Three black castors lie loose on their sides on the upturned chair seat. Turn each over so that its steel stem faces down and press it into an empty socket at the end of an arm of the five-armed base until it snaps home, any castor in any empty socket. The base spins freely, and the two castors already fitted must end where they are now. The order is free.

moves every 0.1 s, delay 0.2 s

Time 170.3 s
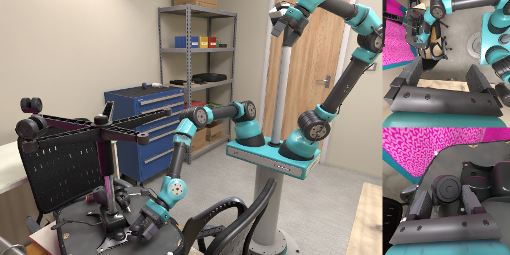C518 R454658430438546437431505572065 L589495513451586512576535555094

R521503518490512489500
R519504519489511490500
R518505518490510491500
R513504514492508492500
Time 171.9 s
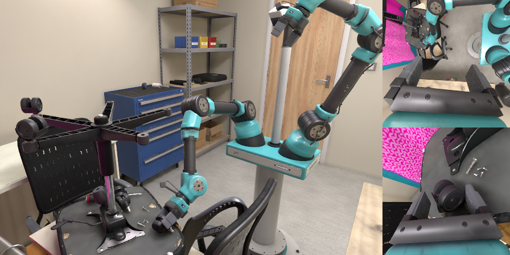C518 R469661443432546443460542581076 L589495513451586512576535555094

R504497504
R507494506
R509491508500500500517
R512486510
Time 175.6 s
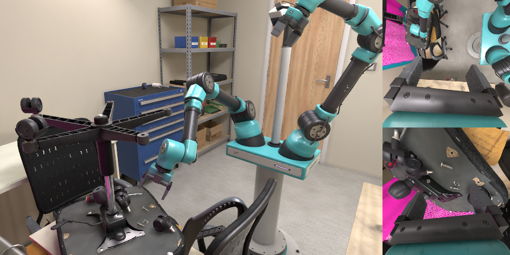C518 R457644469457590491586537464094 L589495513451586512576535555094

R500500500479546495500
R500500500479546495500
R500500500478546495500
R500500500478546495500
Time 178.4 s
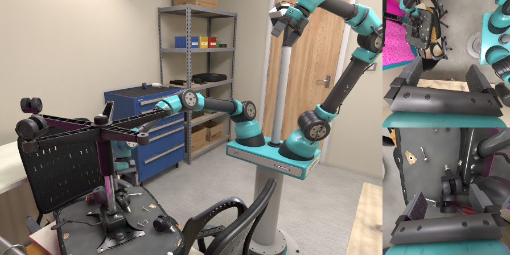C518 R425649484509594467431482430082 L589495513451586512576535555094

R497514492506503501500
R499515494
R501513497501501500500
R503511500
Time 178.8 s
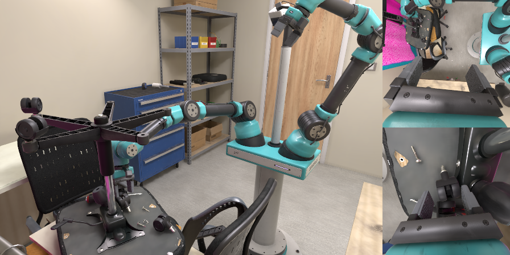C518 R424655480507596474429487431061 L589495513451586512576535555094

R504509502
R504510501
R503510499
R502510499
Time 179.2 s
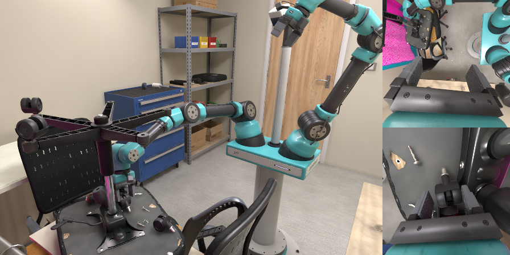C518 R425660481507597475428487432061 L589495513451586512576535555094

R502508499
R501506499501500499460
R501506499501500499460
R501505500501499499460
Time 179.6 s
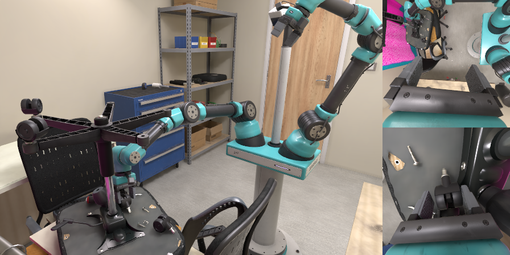C518 R426661480506596474428486432058 L589495513451586512576535555094

R500500500501499500460
R500500500500500500490
R500500500500500500490
R500501500500500500490
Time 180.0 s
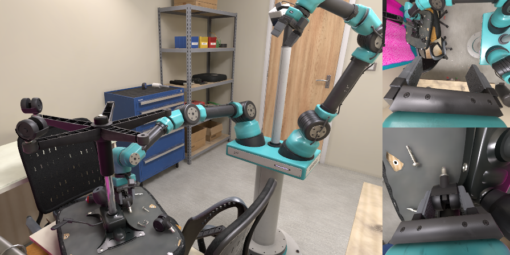C518 R426662480507597475429487431049 L589495513451586512576535555094

hold
hold
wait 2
R500496501
R500490501
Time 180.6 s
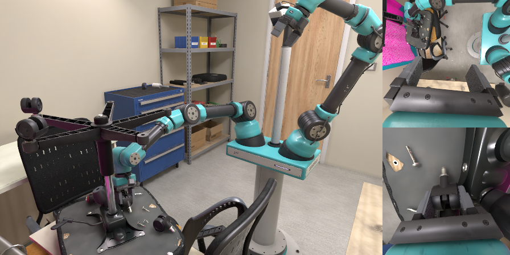C518 R426662480507597475429487431048 L589495513451586512576535555094

R501479502
R502471505500498501500
R505465510500495503500
R509462515500493504500
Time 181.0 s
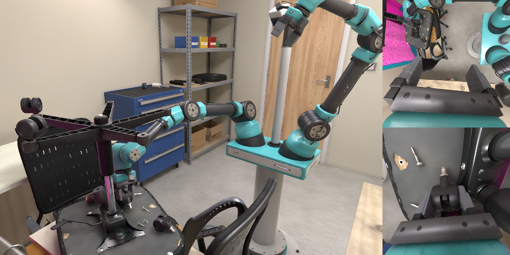C518 R426654481506597475429487430048 L589495513451586512576535555094

R514458521500489506500
R517457525500487507500
R518456526500486507500
R517454525500485507500
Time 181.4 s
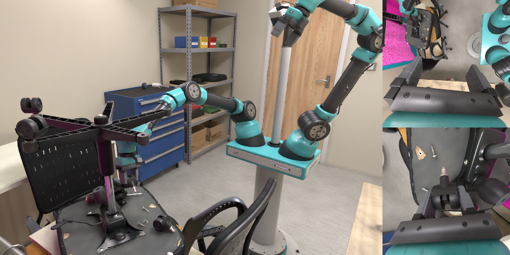C518 R432637490502597475442481421048 L589495513451586512576535555094

R517452523501485508500
R516450520501486508500
R516450515502486507500
R517449511503486507500
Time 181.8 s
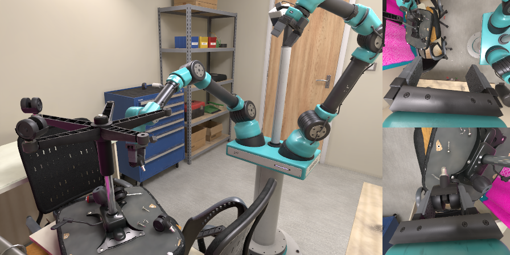C518 R439616500495597476464476410048 L589495513451586512576535555094

R518449507503486508500
R519448504503486508500
R520449501504487508500
R520448500504487508500
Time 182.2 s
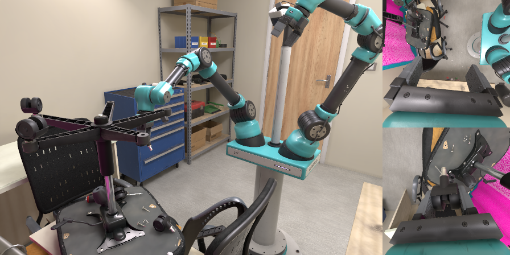C518 R447594503489597479487477404048 L589495513451586512576535555094

R521449498504487508500
R521450496504487509500
R522450494504487509500
R522452492504487509500
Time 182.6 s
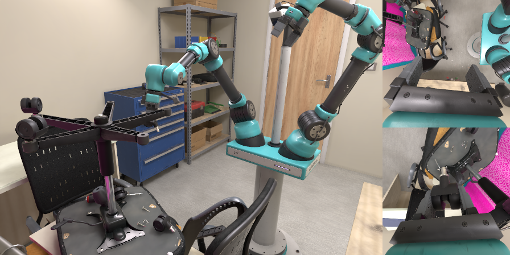C518 R457571502480596482509483402048 L589495513451586512576535555094

R524453488504486509500
R525453485503486509500
R525458479503487509500
R524463473503487510500
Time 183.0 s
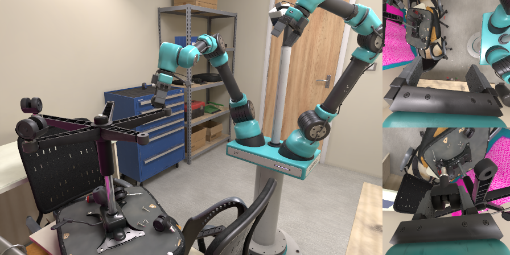C518 R467550497470594482531492405048 L589495513451586512576535555094

R520474469503487510500
R514483469502489508500
R505494473501493506500
R497503481500496504500
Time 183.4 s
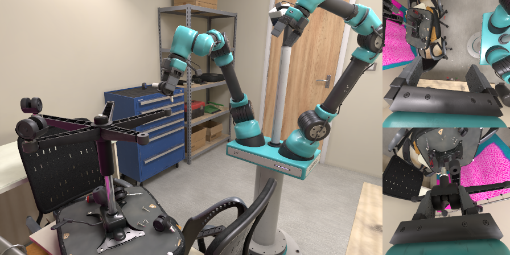C518 R475538485461590480548501412048 L589495513451586512576535555094

R493507489
R493505495
R496503498
hold
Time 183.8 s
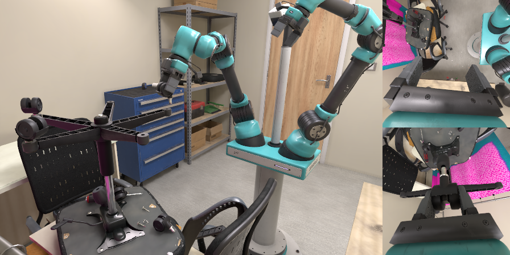C518 R473539479459589479551503414048 L589495513451586512576535555094

hold
hold
R496502499
R493505498500499501500
R494507498
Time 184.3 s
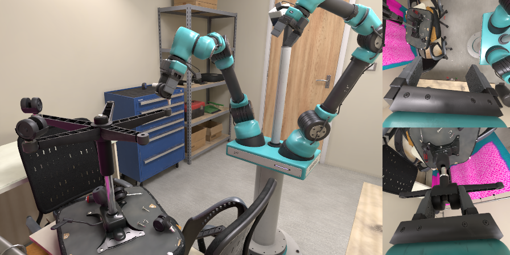C518 R472540479459589479551503414048 L589495513451586512576535555094

R497506499499500501500
R498508499
R499508500
R500508500
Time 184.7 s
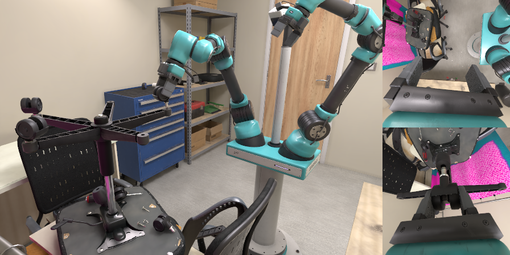C518 R471543478458588478552503414048 L589495513451586512576535555094

R500507500
hold
hold
R500500500
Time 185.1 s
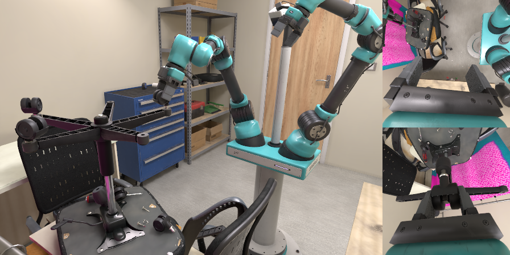C518 R471546478458588478552503414048 L589495513451586512576535555094

hold
R500500500
R500505500
R500511500
R500516500500500501500
R500519500
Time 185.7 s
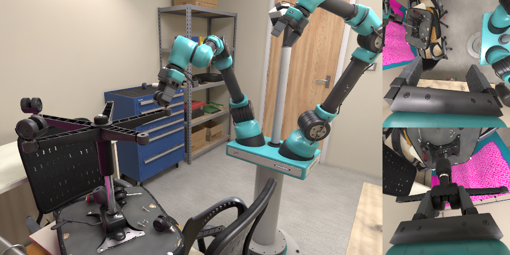C518 R471549478458588478552503414048 L589495513451586512576535555094

R501527500
R499534499
R497536500503500500500
R498539500
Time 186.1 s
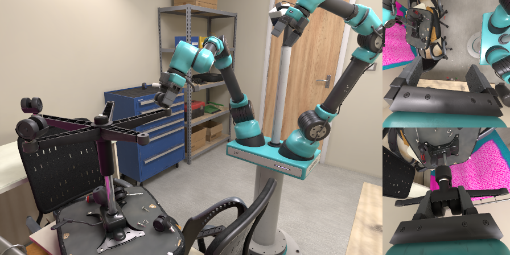C518 R471552478457587475552501414048 L590495513451586512576535555094

R498537500504500500500
R498531499
R498527500
hold
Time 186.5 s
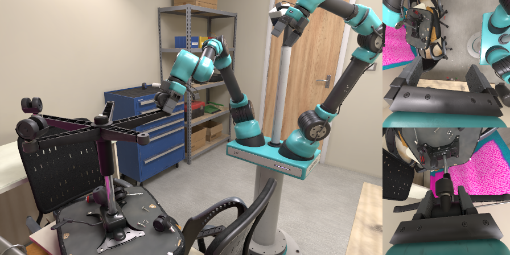C518 R471559478456586474552501414048 L590495513451586512576535555094

hold
hold
R497518499504500499500
R497510499503501500500
R498503499503501501500
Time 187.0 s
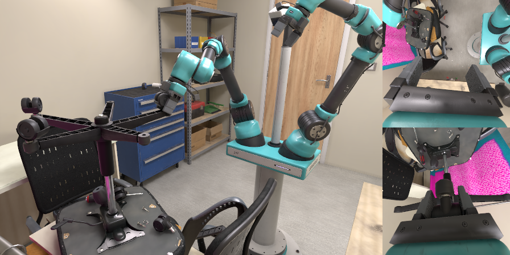C518 R471559479455586474552501414048 L590495513451586512576535555094

R498497499503500502500
R498495500
hold
hold
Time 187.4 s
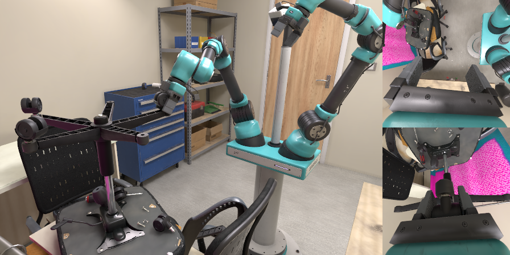C518 R471559478455585474551501414048 L589495513451586512576535555094

R499498500502500502518
R500499500
R500501501
R500501500502500500534
R502497501
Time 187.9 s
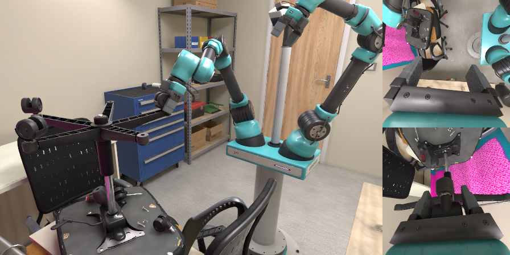C518 R471558478453585475551503414066 L589495513451586512576535555094

R505492502
R508483504
R511478506
R516479510
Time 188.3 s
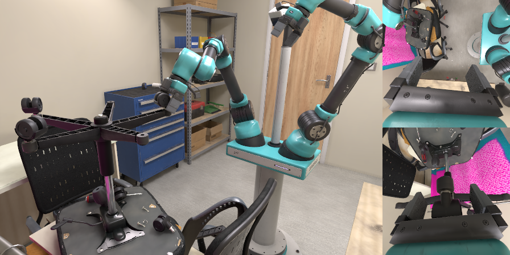C518 R473554479454585476551504414094 L589495513451586512576535555094

R521486513501499499500
R525499519502498499500
R527515523503498498500
R524528526504498497500
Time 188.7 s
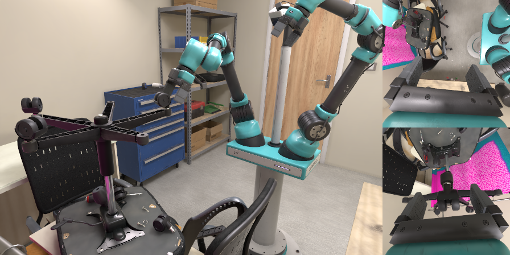C518 R482549485455586477552504415094 L589495513451586512576535555094

R518538528504498497500
R508545528504498497500
R498546526505498497500
R488547523505499497500
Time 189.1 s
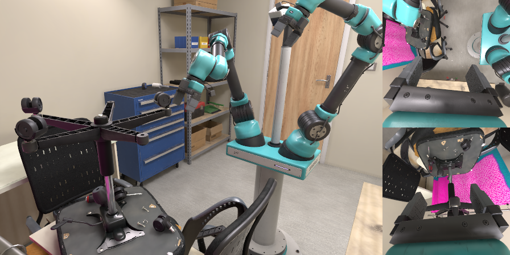C518 R490564497459589480555507417094 L589495513451586512576535555094

R481547520505499497500
R475547517505499497500
R472545515504500497500
R469544513504500498500
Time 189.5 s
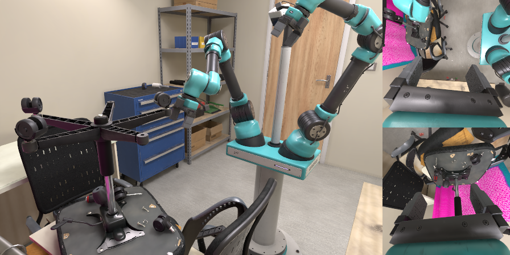C518 R482585506463592486557511419094 L589495513451586512576535555094

R467543511505500498500
R466542508505500498500
R465542505506500498500
R465539499507501498500
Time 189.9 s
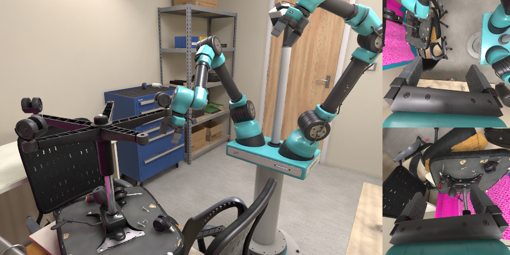C518 R468604511466594493558514420094 L589495513451586512576535555094

R463539493507502498500
R463537488508502498500
R463535483509502498500
R464533479510502499500
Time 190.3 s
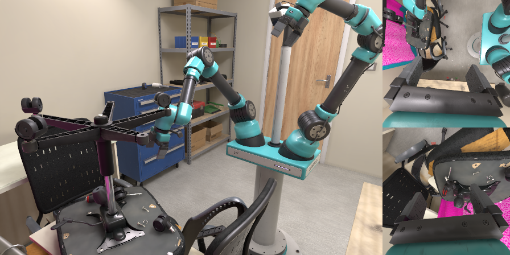C518 R452622509470595504557521420094 L589495513451586512576535555094

R464532476511502499500
R466530475511501499500
R468528476510502500500
R471526478509502500500
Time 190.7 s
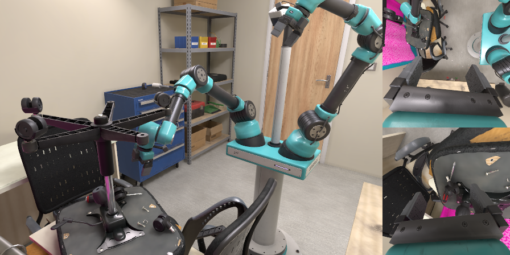C518 R436636499473594520555532423094 L589495513451586512576535555094

R475522481507501500500
R480518485506501501500
R485516488505501501500
R489511492503500501500
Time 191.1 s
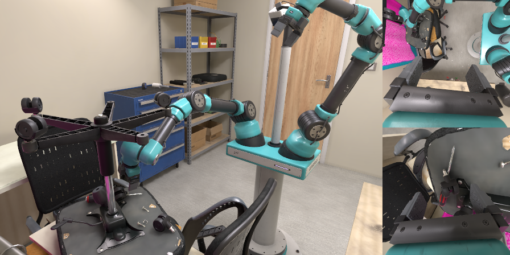C518 R425646492474591532553541426094 L589495513451586512576535555094

R493507496502500500500
hold
R500501499
hold
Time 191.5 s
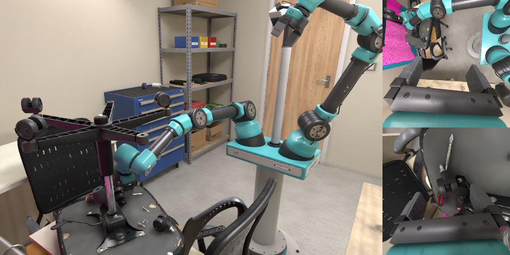C518 R422650490475590535553543427094 L589495513451586512576535555094

R500500499
hold
hold
R498503501501497501476
